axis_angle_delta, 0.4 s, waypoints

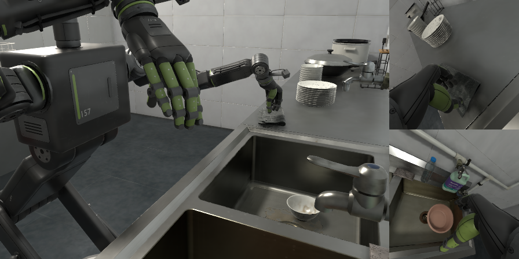R 460 -207 1109, 0 0 -100, 91 -42 0, 96, tips 15 -12 123, 21 106 124, 4 106 125, -13 107 122, -28 104 102. L 425 661 865, 0 -2 -100, -28 -96 2, 33, tips 15 -23 124, 21 -71 125, 4 -71 126, -12 -72 122, -28 -74 109. Camera 702 -600 1248, -43 83 -35, 89 45 -1

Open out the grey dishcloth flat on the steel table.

right position: 0.0 0.0 0.0
left position: -0.4 -1.6 -3.2; rotation: -0.04 0.02 1.00 21.1; gripper: 3.3; thumb: 0.0 0.0 0.0; index: 0.0 0.0 0.0; middle: 0.0 0.0 0.0; ring: 0.0 -0.1 0.0; little: 0.0 -0.1 0.0
